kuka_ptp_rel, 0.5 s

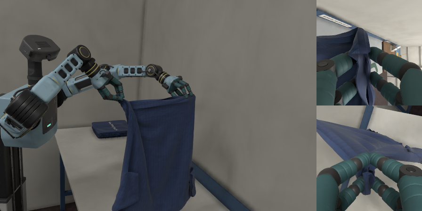R joints 133 54 -82 118 -83 87 27, 445 -143 1459, 69 18 -70, -49 -60 -63, 0, tips 19 -4 131, 19 5 132, -19 7 131, -19 -9 133. L joints 118 10 -111 44 -49 32 -25, 748 -4 1450, 73 -57 -38, 15 -40 90, 0, tips 19 5 131, 19 -11 133, -19 -8 132, -19 5 131. Torso joints 862. Base. Camera 556 -1252 1750, 5 96 -27, 100 -2 9

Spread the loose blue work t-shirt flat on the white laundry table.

; hold
